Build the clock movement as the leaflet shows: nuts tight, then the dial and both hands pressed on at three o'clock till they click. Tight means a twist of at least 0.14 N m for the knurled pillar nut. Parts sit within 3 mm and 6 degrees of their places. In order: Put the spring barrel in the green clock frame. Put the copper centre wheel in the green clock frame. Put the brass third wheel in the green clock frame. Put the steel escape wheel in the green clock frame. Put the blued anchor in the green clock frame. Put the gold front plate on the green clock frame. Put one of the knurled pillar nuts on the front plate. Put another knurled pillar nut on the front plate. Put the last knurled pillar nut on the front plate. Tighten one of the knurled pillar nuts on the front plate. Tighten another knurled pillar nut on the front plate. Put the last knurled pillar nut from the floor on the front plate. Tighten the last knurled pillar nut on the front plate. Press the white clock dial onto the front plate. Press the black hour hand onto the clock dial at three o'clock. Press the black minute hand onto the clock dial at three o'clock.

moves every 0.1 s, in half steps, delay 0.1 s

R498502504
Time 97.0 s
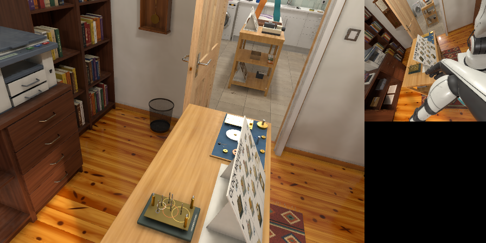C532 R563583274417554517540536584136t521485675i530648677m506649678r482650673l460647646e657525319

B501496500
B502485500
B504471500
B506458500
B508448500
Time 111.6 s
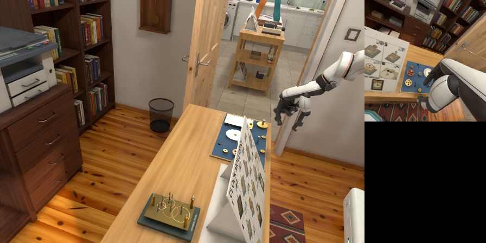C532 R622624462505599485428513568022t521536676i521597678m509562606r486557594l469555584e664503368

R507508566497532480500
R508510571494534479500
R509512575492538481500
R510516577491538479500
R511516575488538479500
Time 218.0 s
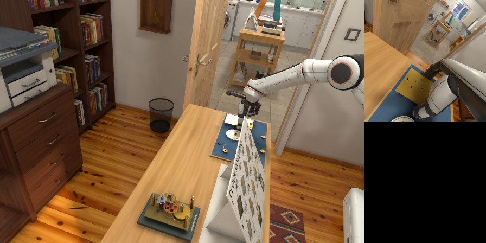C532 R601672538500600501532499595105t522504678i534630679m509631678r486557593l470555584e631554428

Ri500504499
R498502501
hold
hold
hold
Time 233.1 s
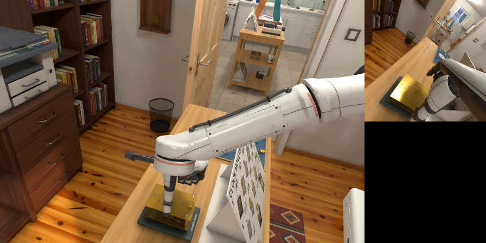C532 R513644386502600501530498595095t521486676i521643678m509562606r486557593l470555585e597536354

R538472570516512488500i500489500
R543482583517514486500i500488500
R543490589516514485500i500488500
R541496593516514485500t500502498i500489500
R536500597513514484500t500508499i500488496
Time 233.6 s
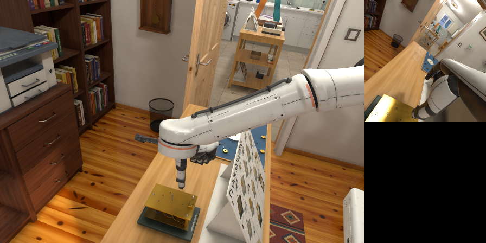C532 R524637405512598513539483590071t521500677i521623678m509562606r486557593l470555585e598535360

R536504602509516485500t500511500i500488490
R534510603506516488500t500511500i501488483
R531512603503514490500t500512500i502489483
R530514602499514493500t500511498i502490489
R531518603496516495500t500510493i501496495
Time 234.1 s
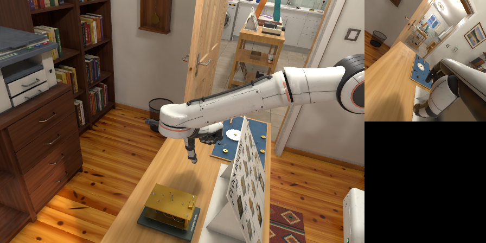C532 R535637432526595516549473583047t521514677i523602661m509562606r486557593l470555585e595541371

R536522602493516498500t500510487i500498499
R542526597490516500500t501511480i500497500
R552530594488516502500t502511484
R562536584487516503500t502510491
R567542572487516506500t500503502i501494498m500500499r500501499l501500499
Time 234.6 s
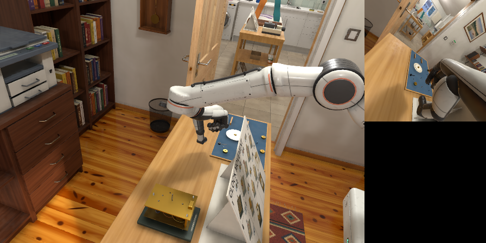C532 R547643458529596503561479576025t523533657i524595657m509562605r486557593l470555585e596549388

R573548559486516508500t499496501i500499500m499500500r500500501l501500500
R576556550486514508500t500498499m500500501
R568566538489512506500m500500501r500500501
R555572528493510503500t501504499i500501500
R532564515497506502500t501504500
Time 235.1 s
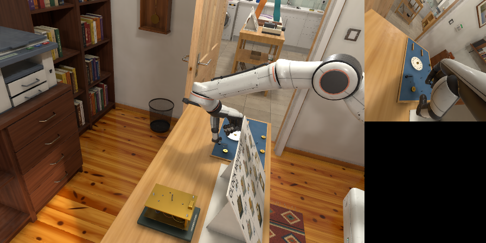C532 R567657472522597486572493569022t523535655i524594657m509562606r486557594l470555585e603549401

R513550507498502501500
R501528502
R497510502
hold
hold
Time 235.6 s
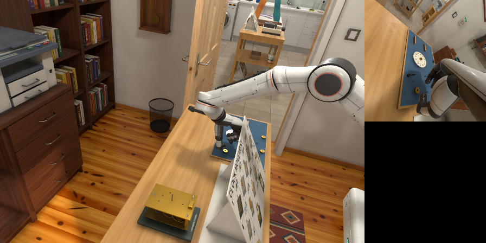C532 R572667474520596483574496567018t524538655i524594657m509562606r486557594l470555585e604553405

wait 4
R497504500
hold
hold
hold
R497516502
R498530504
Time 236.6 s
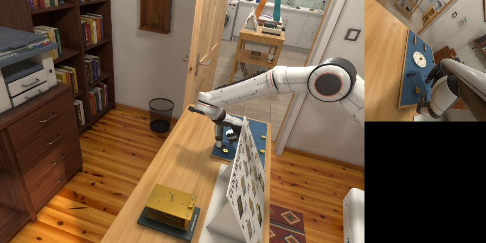C532 R572668473520596484574496567018t524538655i524594657m509562606r486557594l470555585e604553405

R498540504
R497538502
R496534501
R497526502
R498516501
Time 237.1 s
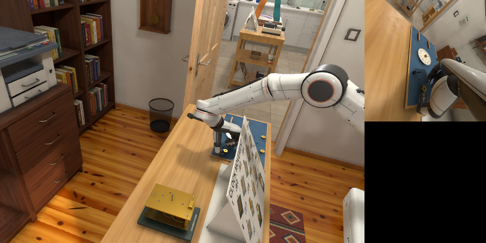C532 R572677474521596483574496567018t524538655i524594657m509562606r486557594l470555585e602558406

hold
hold
Rt500501500i500497500
Rt500503500i500495500
Rt500503500i501495500
Rt500504500i501495500
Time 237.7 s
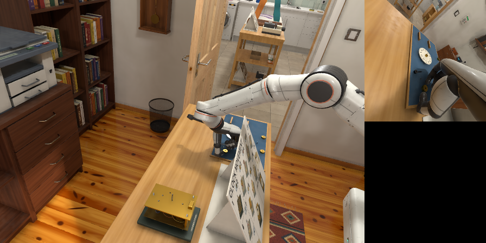C532 R572677474520596483574496567016t524540655i524592657m509562606r486557594l470555585e602559407

Ri501495500
Rt500503500i500495500
Rt500503500i500495500
Rt500503500i500495500
Rt500504500i501495500
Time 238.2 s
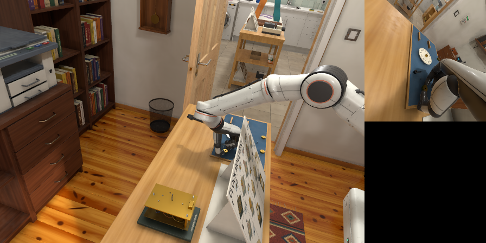C532 R572677474520596484574496567008t524544655i525585657m509562606r486557594l470555585e602559407

Rt500500499i500498499
Rt501502498i501497498m500500497r500501497l500501498
Rt501504497i501496497m500499495r500500496l501500496
Rr500500496l501501496
Rt500505499i500496499m500500495r500500496l501501496
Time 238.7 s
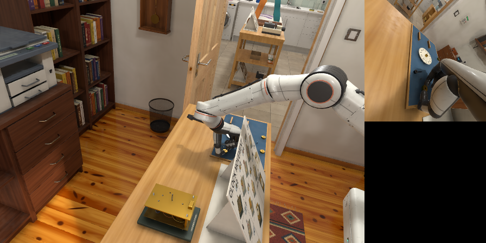C532 R572678474521596483574496567006t525545654i526583656m509561603r486557591l470556583e602559407

Rt500503500i500497500m500500495r500500496l501501496
Rt500502500i500498500r500501496l500500497
Rm500501497l500501497
Rr499502498l500501499
R497494502
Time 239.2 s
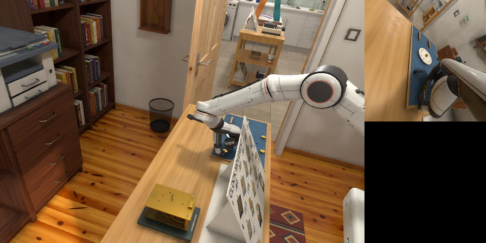C532 R572677474520596484574496567005t524545655i526583657m509561596r486558586l470557577e602559406

R497486502
R497480502
R497478500
R490464497498502501500
R478448495497504502500
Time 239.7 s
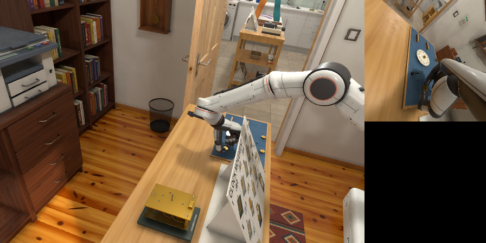C532 R572673474520597484574496567006t524545655i526583657m509562595r486559585l470558577e603556406

R456440487494510505500m500500501r500500501
R434440476492514509500
R421450468489516512500t501503499i500497499m500501500r500501500
R413460462487520513500t501504499i500496498m500501498r500501498l500500499
R412470457488522514500m500501497r500501497l500501498
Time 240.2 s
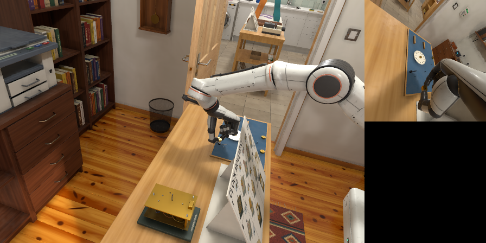C532 R559657468511597477581505559006t524545654i526583657m509562596r486559585l470558577e602554403

R412476450488520514500t501505499i501495498m500500496r500501496l500501497
R417478441492520512500t501505498i501495498m500501496l500501497
R424484433493522511500r500501497
R432486421493522508500m500501498r499501498
R443490415495520504500l501500499
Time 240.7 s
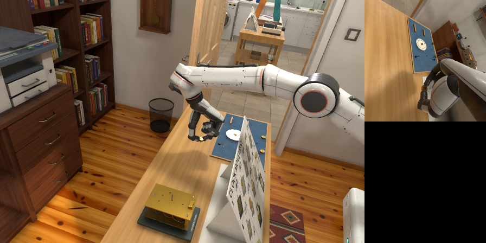C532 R536649452495595470590518541006t525546655i526583657m509564590r486560581l469559573e595564400

R454492407499518498500
R466496399501516494500
R480500398501514492500
R489502396501514489500
R496502396502512486500
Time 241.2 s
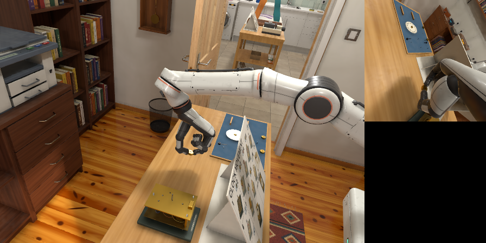C532 R525646425492596472595516525006t525546654i526583657m509564589r485560580l469559573e591561389

R503506395502510483500
R509510398501510482500
R509514403501510482500
R508520420499508483500
R507526441497506487500
